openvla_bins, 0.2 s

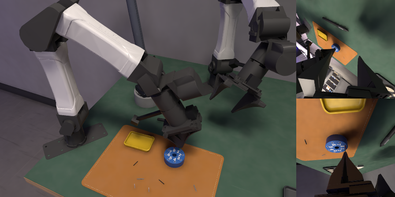R 89 133 666, 51 74 44, 21 -61 77, 1. L 225 13 695, -50 82 29, 86 50 6, 75. Camera 567, -2 -78 -62

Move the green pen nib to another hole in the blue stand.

129 126 126 128 128 128 0 128 128 128 128 128 128 254
